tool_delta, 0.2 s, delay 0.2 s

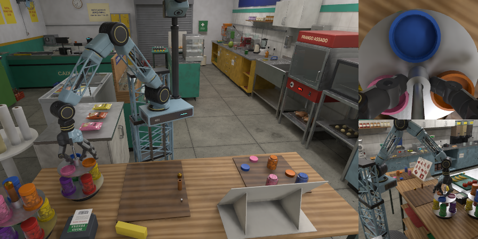R -545 679 901, 0 100 1, 87 0 49, 24, tips 0 -25 175, 30 95 176, 0 22 178, -30 94 177. Base. Camera 899, 0 45 89, 100 0 0

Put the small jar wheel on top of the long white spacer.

R500500488500500500504t500498500i500500500m500502500r500500500 B500500500
